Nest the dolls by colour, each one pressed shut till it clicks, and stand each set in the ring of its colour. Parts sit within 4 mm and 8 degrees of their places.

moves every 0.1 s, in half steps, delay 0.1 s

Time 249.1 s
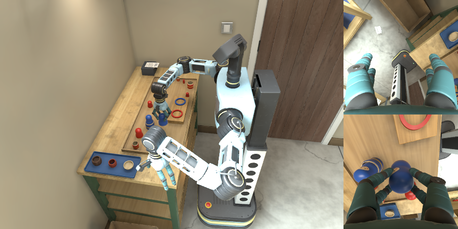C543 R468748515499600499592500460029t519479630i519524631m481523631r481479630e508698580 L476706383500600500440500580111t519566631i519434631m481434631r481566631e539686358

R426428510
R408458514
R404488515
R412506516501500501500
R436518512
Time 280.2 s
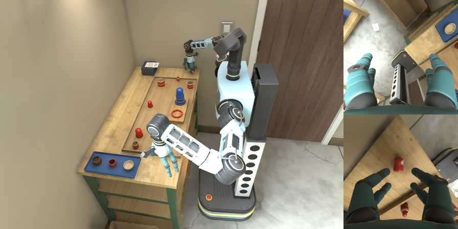C543 R519770678500600500560500420039t518473631i519528631m481527631r481473631e570691626 L479706398500600500440500580111t519566631i519434631m481434631r481566631e542685373

R506530506i500503501r500497501
R504530501t500499500m500502500
R501526499
R501522499
R501516499
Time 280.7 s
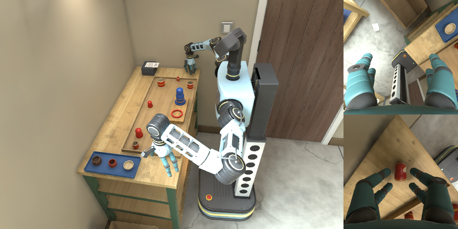C543 R520777680500600500556500417037t518473631i519527631m481527631r481474631e566694626 L479706398500600500440500580111t519566631i519434631m481434631r481566631e542685373

R501510499
hold
hold
hold
Rt500506500i500494500m500494500r500506500
R501500499t500512500i500488500m500488500r500512500
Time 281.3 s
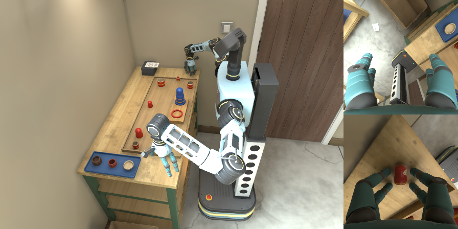C543 R520780680500600500556500417038t518473631i519527631m481527631r481473631e565694626 L479706398500600500440500580111t519566631i519434631m481434631r481566631e542685373

Rt500513500i500488500m500488500r500512500
Rt500503499i500495499m500496499r500505499
Rt500505498i500491497m500493498r500508497
hold
Rt500507498i500491497m500493498r500507498
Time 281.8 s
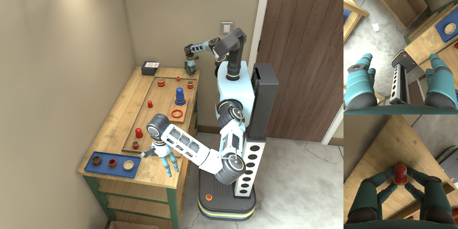C543 R520780680500600500556500417019t518482631i519518631m481516630r481485630e565694626 L479706398500600500440500580111t519566631i519434631m481434631r481566631e542685373

Rr500504499
Rm500498499
hold
R503494500
R503486500
R503472500
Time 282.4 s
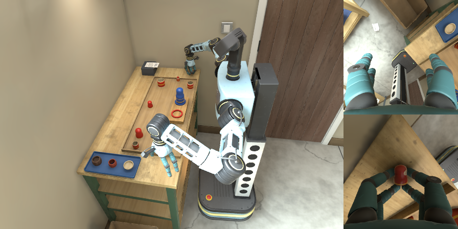C543 R520780680500600500556500417018t518483631i519517631m481510628r481491628e565694626 L479706398500600500440500580111t519566631i519434631m481434631r481566631e542685373

R501456499
R499434493
R493418484501498501500
R479410461500494500500
R464416437500488500500
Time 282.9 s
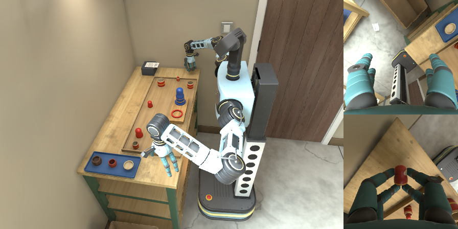C543 R519769679500600500556500417018t518483631i519517631m481510628r481492628e570691626 L479706398500600500440500580111t519566631i519434631m481434631r481566631e542685373

R448438414500484500500
R438464398500482500500
R433488390500480500500
R431506386499480499500
R431518386497480500500
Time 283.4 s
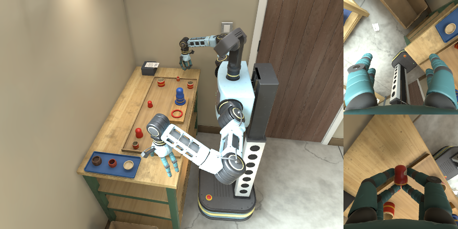C543 R509757662500600501565501424018t518483631i519517631m481510628r481492628e575688626 L479706398500600500440500580111t519566631i519434631m481434631r481566631e542685373

R431526386497480500500
R434532389499480501500
R437536391499480501500
R444542404499482501500
R455546421499486501500
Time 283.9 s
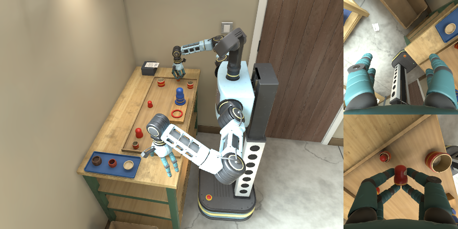C543 R493763638500600501576501435018t518483631i519517631m481510628r481492628e567691626 L479706398500600500440500580111t519566631i519434631m481434631r481566631e542685373

R470544446499490501500
R484538469
R493524487
R499514496
hold
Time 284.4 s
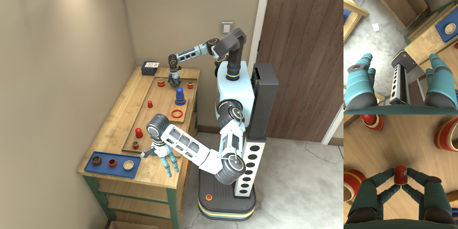C543 R486772626500600500580500440018t518483631i519517631m481510628r481492628e560695626 L479706398500600500440500580111t519566631i519434631m481434631r481566631e542685373

hold
hold
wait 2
R503506500
R503514500
R501518499
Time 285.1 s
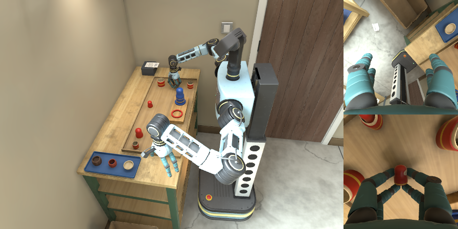C543 R486773626500600500580500440018t518483631i519517631m481510628r481492628e560695626 L479706398500600500440500580111t519566631i519434631m481434631r481566631e542685373

R501518499
R501514499
R503510500
hold
hold
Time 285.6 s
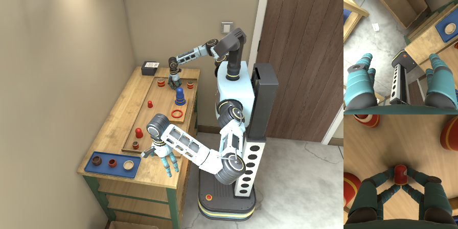C543 R486777626500600500580500440018t518483631i519517631m481510628r481492628e559696625 L479706398500600500440500580111t519566631i519434631m481434631r481566631e542685373

hold
Rt500504499i500493498
Rt500501500i500498499
Rt500499500i500501500m500501500r500499500
Rt500497500i500503500m500503500r500496500
Rt500495500i500505500m500506501r500494501
Rt500487500i500513500m500516502r500483502
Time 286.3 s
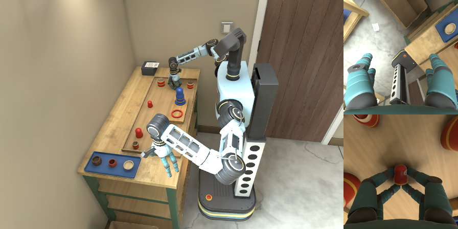C543 R486777626500600500580500440021t518481631i519519631m481511628r481491628e559696625 L479706398500600500440500580111t519566631i519434631m481434631r481566631e542685373

Rt500490500i500510500m500516502r500483502
Rm500513502r500486502
Rr500492501
Rm500504501
hold
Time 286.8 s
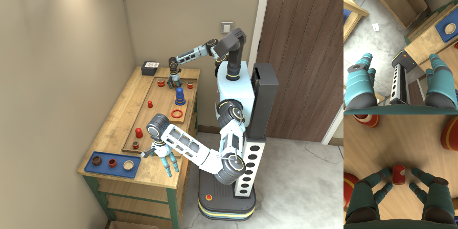C543 R486777626500600500580500440043t518470631i519530631m481528631r481472631e559696625 L479706398500600500440500580111t519566631i519434631m481434631r481566631e542685373

hold
R503498500m500501500r500499500
R507496507
R512496516
R522496526
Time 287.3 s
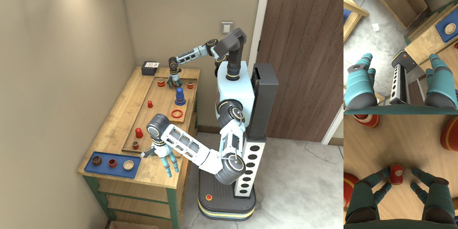C543 R487777626500600500580500440044t518470631i519530631m481530631r481471631e559696625 L479706398500600500440500580111t519566631i519434631m481434631r481566631e542685373

R526498533
R528500532
R524502527
R517502517
R508500509
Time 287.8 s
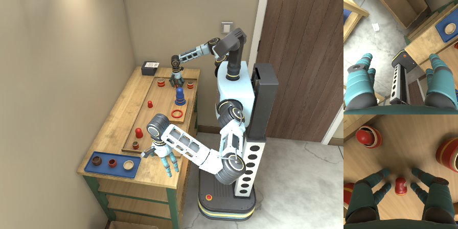C543 R491776633499600500580500440044t518470631i519530631m481530631r481470631e563694626 L479706398500600500440500580111t519566631i519434631m481434631r481566631e542685373

hold
R501498501
hold
hold
R503500500
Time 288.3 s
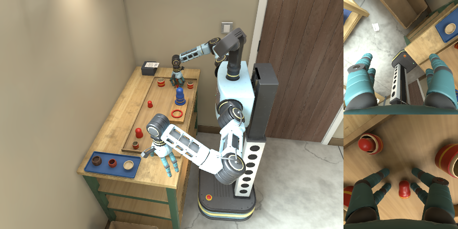C543 R492777634500600500580500440044t518470631i519530631m481530631r481470631e563694626 L479706398500600500440500580111t519566631i519434631m481434631r481566631e542685373

hold
hold
hold
R506498497500494500500
R509498494500488500500
R509498494500488500500
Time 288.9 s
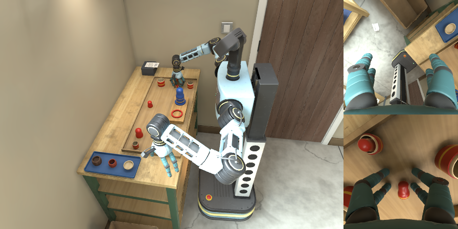C543 R493777634500600500581500441044t518470631i519530631m481530631r481470631e564694626 L479706398500600500440500580111t519566631i519434631m481434631r481566631e542685373

R507498496500492500500
hold
hold
hold
Rt500512500i500488500m500488500r500512500
Rm500487500
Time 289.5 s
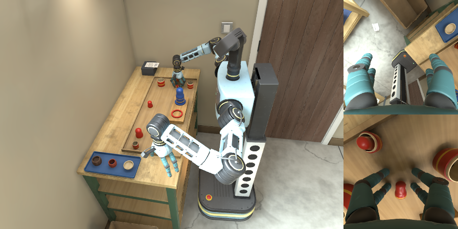C543 R493777633500600500584500445043t518470631i519530631m481530631r481471631e565693626 L479706398500600500440500580111t519566631i519434631m481434631r481566631e542685373

Rt500512500i500488500m500487500r500512500
Rt500502499i500497499m500496499r500503499
Rt500505498i500493497m500492497r500507497
Rt500506498i500491497m500490496r500510497
Rr500510497
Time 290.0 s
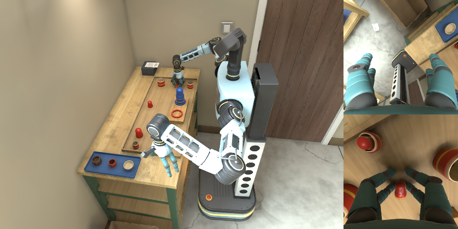C543 R493777633500600500584500445016t518484630i519516630m481517631r481482630e565693626 L479706398500600500440500580111t519566631i519434631m481434631r481566631e542685373

hold
hold
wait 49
R503496500
R503492500
R501482501
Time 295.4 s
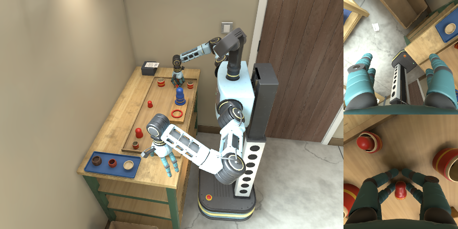C543 R493777633500600500584500445005t518488629i519510628m481517631r481482631e565693626 L479706398500600500440500580111t519566631i519434631m481434631r481566631e542685373

R500468503500502500500
R500454508500504500500
R501442516
R500440520500506500500
R500446523
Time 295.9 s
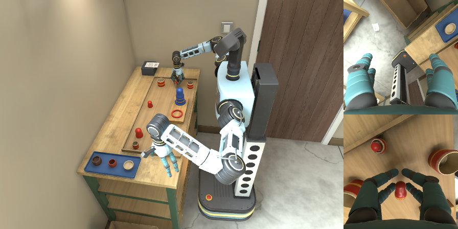C543 R493768635500600500583501444005t518488629i519510628m481517631r481482631e566692626 L479706398500600500440500580111t519566631i519434631m481434631r481566631e542685373

R500460520
R501476513
hold
R501496501
hold
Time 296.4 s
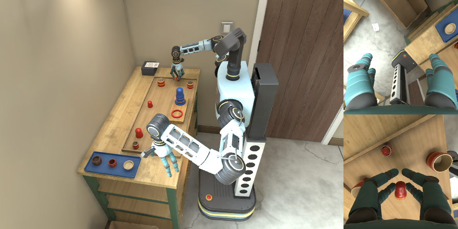C543 R493761639500600500582500442005t518488629i519510628m481517631r481482631e567691626 L479706398500600500440500580111t519566631i519434631m481434631r481566631e542685373

hold
hold
hold
hold
hold
hold
R501498499
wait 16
R503500500504502496500
R503500500510502493500
R501502499516500488500
R500502497521500485500
R500502497527500479500
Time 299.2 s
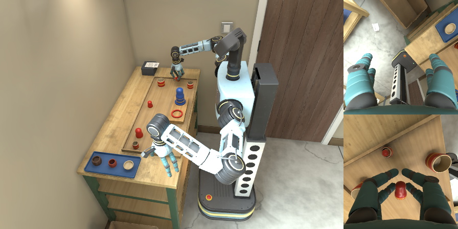C543 R493762639503600505581500442005t518488629i519510628m481517631r481482631e566691626 L479706398500600500440500580111t519566631i519434631m481434631r481566631e542685373

R500502497533500477500
R499502496534500475500
R499504496537500475500
R499504496537500475500
R500504497537500475500
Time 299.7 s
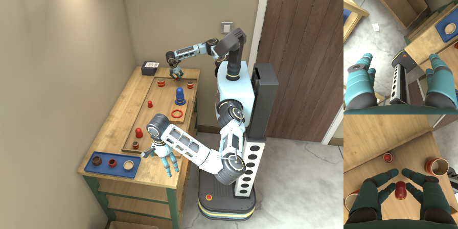C543 R493762639520594527581499442005t518488629i519510628m481517631r481482631e557695625 L479706398500600500440500580111t519566631i519434631m481434631r481566631e542685373

R500504497536500474500
R500506497536500474500
R499508496536500474500
R500510494537500475500
R501510496537500475500e444524474
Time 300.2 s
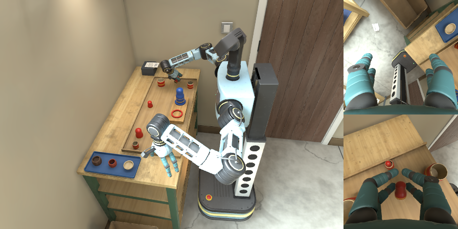C543 R493763639537578551581499442005t518488629i519510628m481517631r481482631e546701622 L479706398500600500440500580111t519566631i519434631m481434631r481566631e542685373

R501512496537500475500e444522471
R500512497536500474500e438512468
R499514496536500474500e430502462
R500512497536498474500e427492459
R501510499537498475500e427492453
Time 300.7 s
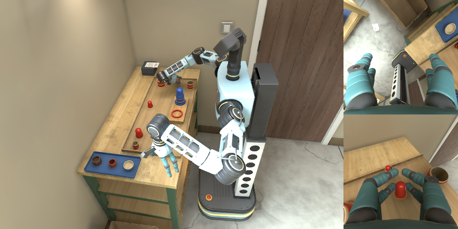C543 R493766638550553569581499442005t518488629i519510628m481517631r481482631e534705616 L479706398500600500440500580111t519566631i519434631m481434631r481566631e542685373

R503508500533500477500e437498452
R501506501529500481500e443506452
R500506500521500485500
R500504500516500490500e469508468
R503506500509500494500
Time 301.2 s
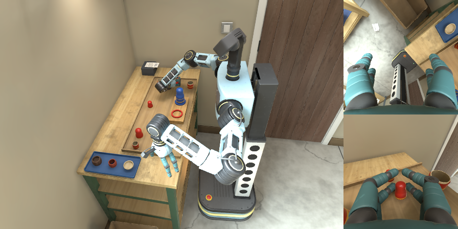C543 R493767638556526578581500442005t518488629i519510628m481517631r481482631e521705606 L479706398500600500440500580111t519566631i519434631m481434631r481566631e542685373

R503508500
R503510500
R503510500
R503506500500500500500
hold
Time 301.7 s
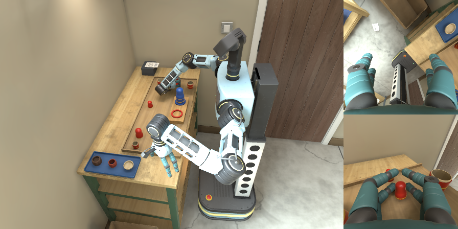C543 R493768638557521579581500442005t518488629i519510628m481517631r481482631e518706603 L479706398500600500440500580111t519566631i519434631m481434631r481566631e542685373

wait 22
Rt500499500i500501500m500493497r500507497
Rt500491502i500510502m500501500r500499500
Rt500481502i500521503m500513501r500487501
Rt500478502i500524503m500518501r500482501
Ri500518501m500517500r500484500
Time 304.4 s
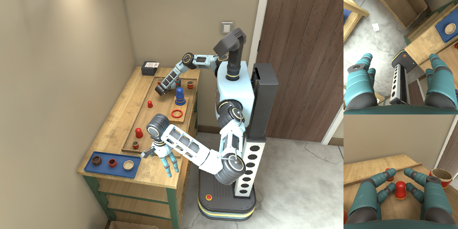C543 R493769638557521579581500442022t518480631i519518630m481520631r481479631e518706603 L479706398500600500440500580111t519566631i519434631m481434631r481566631e542685373

Rt500492500m500510500
hold
Ri500502500r500499500
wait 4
R500498500499500501500
R501496499496500504500
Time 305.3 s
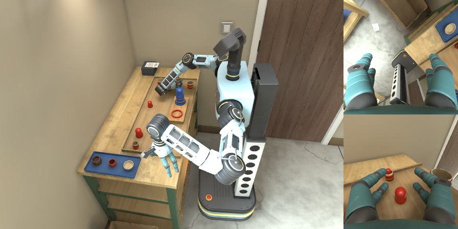C543 R493769638557521579581500442055t518464631i519536631m481536631r481464631e518706603 L479706398500600500440500580111t519566631i519434631m481434631r481566631e542685373

R501496499489500508500
R500494497481500512500
R500494497476500518500
R500492497470500521500
R500490497467500523500
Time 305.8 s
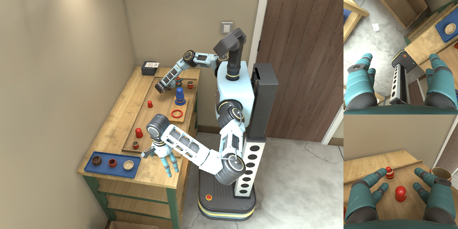C543 R493769638555532577581500442055t518464631i519536631m481536631r481464631e521703607 L479706398500600500440500580111t519566631i519434631m481434631r481566631e542685373

R497490497466500525500
R499490496464500526500
R499490496464500526500
R499488496464500526500
R499490496463502525500
